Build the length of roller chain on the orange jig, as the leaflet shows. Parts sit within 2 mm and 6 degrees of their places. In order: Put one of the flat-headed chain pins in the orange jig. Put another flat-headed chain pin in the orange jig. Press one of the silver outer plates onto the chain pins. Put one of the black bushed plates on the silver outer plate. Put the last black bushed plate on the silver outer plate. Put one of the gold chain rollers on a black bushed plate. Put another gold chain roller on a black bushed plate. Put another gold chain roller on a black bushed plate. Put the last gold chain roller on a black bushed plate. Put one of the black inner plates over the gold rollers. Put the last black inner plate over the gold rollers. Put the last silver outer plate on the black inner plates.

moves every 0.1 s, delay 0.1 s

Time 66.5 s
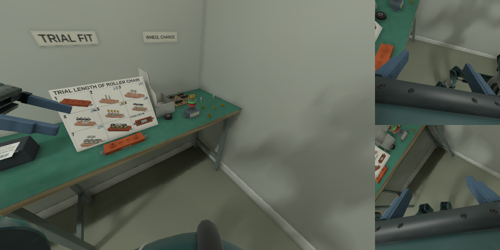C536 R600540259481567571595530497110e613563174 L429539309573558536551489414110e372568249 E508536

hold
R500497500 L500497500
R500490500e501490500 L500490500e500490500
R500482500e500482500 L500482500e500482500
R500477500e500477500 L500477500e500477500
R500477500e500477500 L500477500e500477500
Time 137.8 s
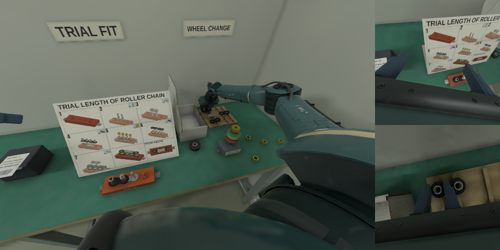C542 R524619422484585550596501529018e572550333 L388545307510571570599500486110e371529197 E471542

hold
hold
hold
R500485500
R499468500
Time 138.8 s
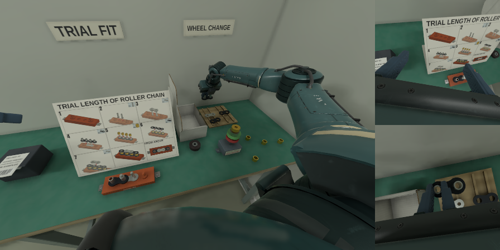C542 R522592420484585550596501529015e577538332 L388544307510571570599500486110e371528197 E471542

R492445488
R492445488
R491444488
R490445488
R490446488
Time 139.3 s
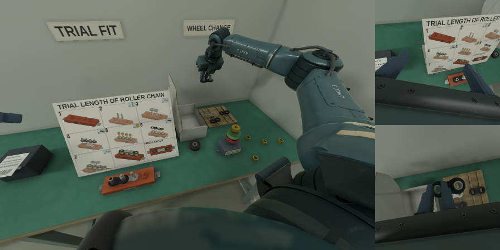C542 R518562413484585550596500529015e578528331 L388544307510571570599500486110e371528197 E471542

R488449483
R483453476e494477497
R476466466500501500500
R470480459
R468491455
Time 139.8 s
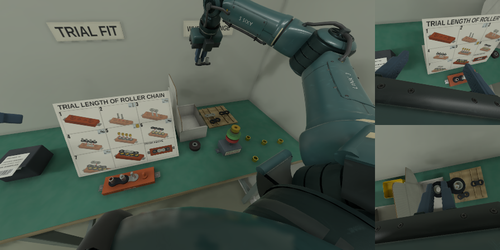C542 R509539400485585551596500528015e575518330 L388545307510571570599500486110e371528197 E471542

R468497454
R467500453
R466500452
R467500452500501500500e484488501
R467500453e480486501
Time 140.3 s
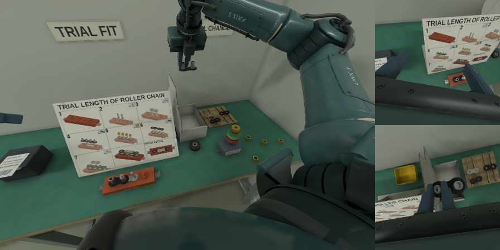C542 R492538375485585551596500528015e572514330 L388545307510571570599500486110e371528197 E471542

R467500453e477486501
R467500453e473487501
R467500453e470487500
R467499453e466485498
R467499452
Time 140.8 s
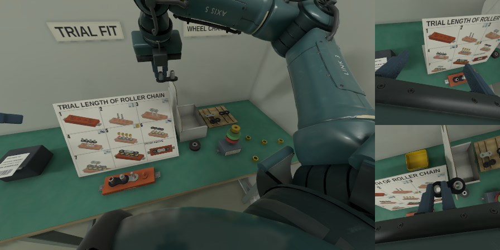C542 R475538349486585551596500527015e559507330 L388545307510571570599500486110e371529197 E471542

R468501452
R468508454
R470517458
R475531465
R481543472500500500500
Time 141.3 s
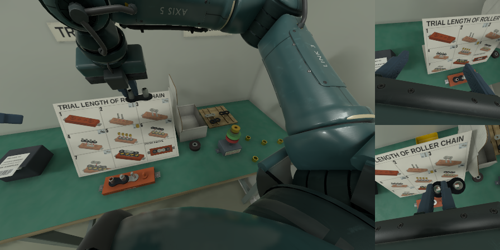C542 R459543325486584552596500527015e538501327 L388545307510571570599500486110e371529197 E471542

R486550480
R488553484e476517501
R490555486
R490555485
R490554485500500499500
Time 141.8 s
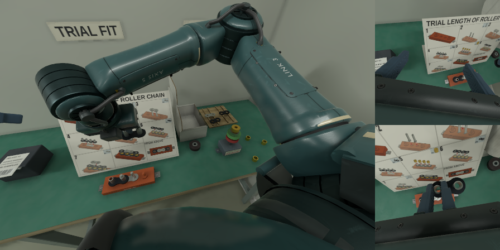C542 R452571315486585551596500527015e524509328 L388544307510571570599500486110e371528197 E471542

R490554485
R491554486
R491552487
R493543490e480524494
R496532493e487515495
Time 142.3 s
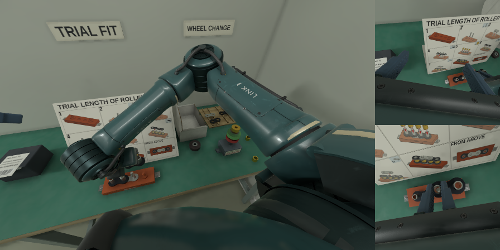C542 R447599307486585551596499527015e509525326 L388544307510571570599500486110e371528197 E471542

R499517497
hold
R500500500500501500500
hold
hold
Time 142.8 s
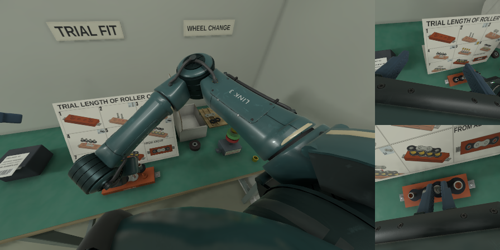C542 R446605306486585551597500526015e506529325 L388544307510571570599500486110e371528197 E471542

R501504500
R501508499
R501509499
R500507500
R500508500
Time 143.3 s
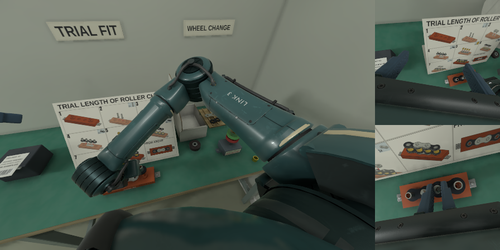C542 R447608306487585551597500526015e505531325 L388544307510571570599500486110e371528197 E471542

R500511500
R501512500
R501512500
R500512500
R500512500
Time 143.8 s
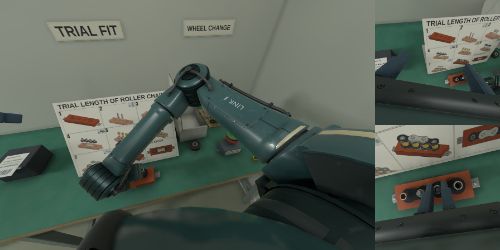C542 R447614306486585551597500526015e504534324 L388544307510571570599500486110e371528197 E471542

R500508500
hold
hold
R500500500499500500510
R500500500499500500507
R500500500500500500500
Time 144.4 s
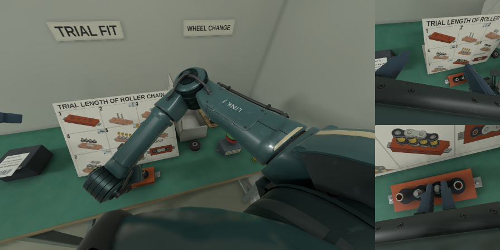C542 R446617306486585551597500526023e504536324 L388544307510571570599500486110e371528197 E471542

hold
R500498500
R500485500
R500470500500500500505
R500457500
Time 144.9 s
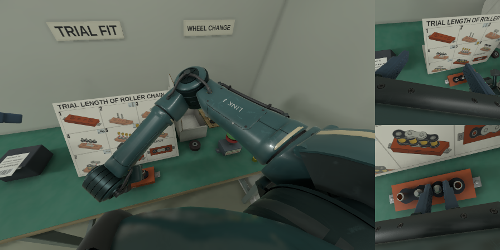C542 R447615306486585551597500526022e504535324 L388544307510571570599500486110e371528197 E471542

R500449500500500500509e509469501
R503446502e514466502
R507449504e517469502
R515461507500505500500
R522475511501511499500
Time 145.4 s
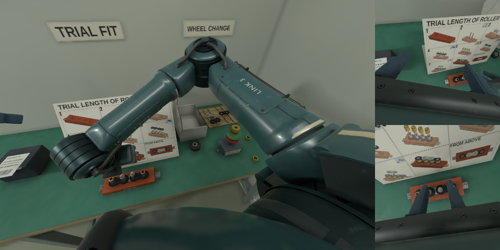C542 R448589307486585551597500526036e511520326 L388545307510571570599500486110e371529197 E471542

R528486514501515498500
R533493516501518498503
R537497517501519498500
R540499519502520498500
R541500519502519498500e523492505
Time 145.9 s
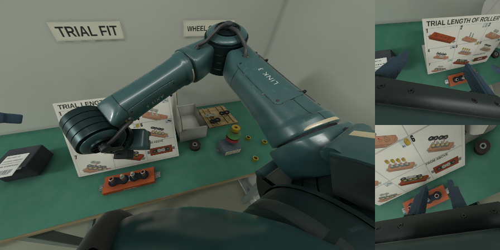C542 R465581315505584554600497496039e523515330 L388544307510571570599500486110e371528197 E471542

R541500519501519498500e525484502
R540500518501519498500e525487502
R540500518501520498500e526493503
R540500518501519497500e525490500
R540500518501519497500e525489499
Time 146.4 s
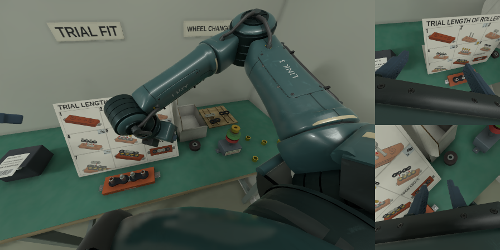C542 R485581325524582551593495464039e534511331 L388545307510571570599500486110e371529197 E471542

R540499517502519498500e527494500
R540500517502519498500
R540500517501519498500
R540500517501519498500
R540499517501519498500
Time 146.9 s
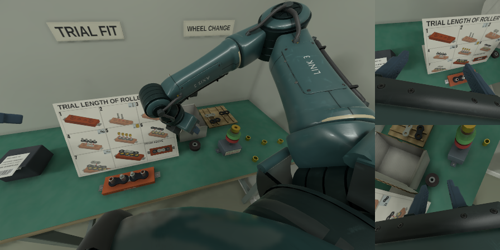C542 R506581334544580541575493434039e550509332 L388545307510571570599500486110e371529197 E471542

R540500517502519498500
R539500517502519497500e528504497
R539500516501519498500e527503495
R539499516501519498500
R539500516502519498500
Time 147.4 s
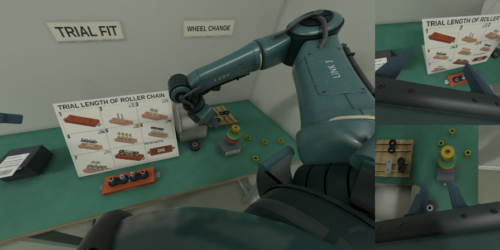C542 R527581344558577525547493412039e566511330 L388545307510571570599500486110e371529197 E471542

R538501516502519498500
R537502516501519498500
R535505515501519498500
R533510514502519498500
R533518513502518497500
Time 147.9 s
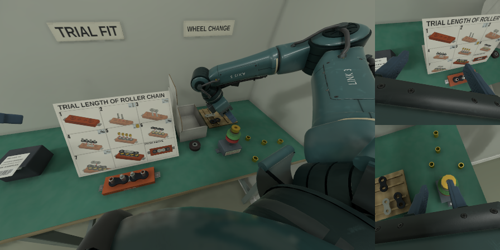C542 R547582352566575504513495401039e579516327 L388545307510571570599500486110e371529197 E471542

R533527513501517497500
R531537512501517498500
R528543512502517499500
R525545511502516498500e498526506
R523543510501515498500e496527506
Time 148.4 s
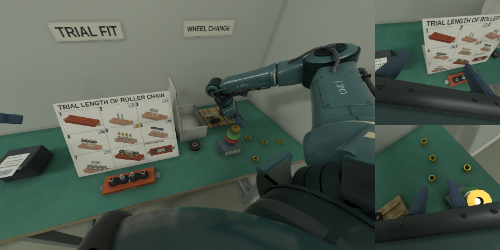C542 R564598359567573484479497402039e583525328 L388545307510571570599500486110e371529197 E471542

R519535507501512499500e497522504
R513525505502509499500e499518502
R506513503e499509501
R502504501500501500500e500503500
hold
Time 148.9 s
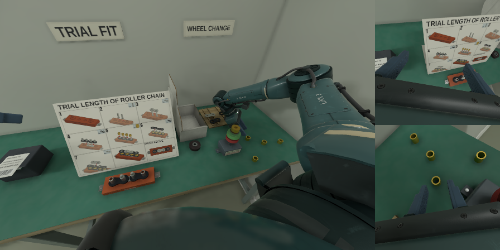C542 R572614363564572472460500408039e581536330 L388544307510571570599500486110e371528197 E471542

R500500500
R502502500
R510509497
R517516494501500500500e514510494
R518518494e513512493
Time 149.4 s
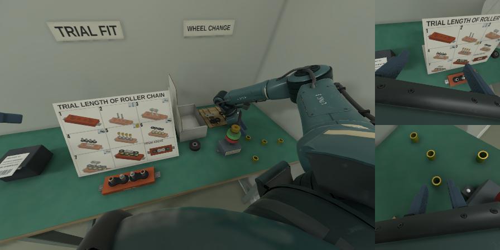C542 R574615363564572472461499408039e582537330 L388544307510571570599500486110e371528197 E471542

R513516496
R507513498
R504511499
hold
hold
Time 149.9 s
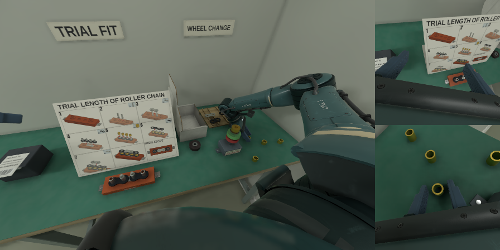C542 R580623361564572473461500408039e586541328 L388544307510571570599500486110e371528197 E471542

hold
R500500500500500500461
hold
hold
hold
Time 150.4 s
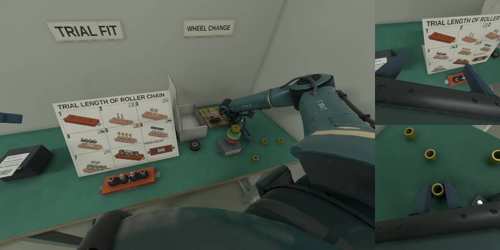C542 R580624361564572473461500408023e585541328 L388544307510571570599500486110e371528197 E471542

hold
hold
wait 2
R499486500
R499471500
R498457499
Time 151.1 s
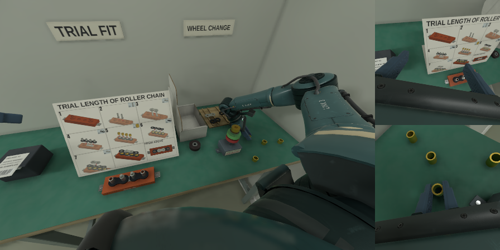C542 R580620361564572473461500408021e586540328 L388544307510571570599500486110e371528197 E471542

R496451497500499501500
R490453496500494504500
R484458495501488506500
R479461494502484508500
R476464492502483508500e512489489
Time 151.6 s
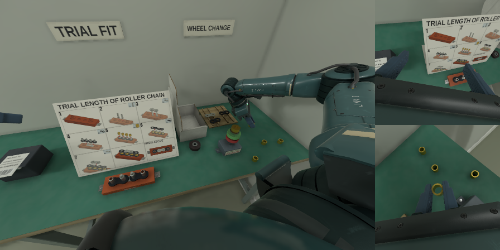C542 R575596359562577482472500404021e595533322 L388544307510571570599500486110e371528197 E471542

R473469491501483508500e508490492
R471474490501484508500e503492496
R469480489500483506500
R469486488500482504500
R466492487499481503500
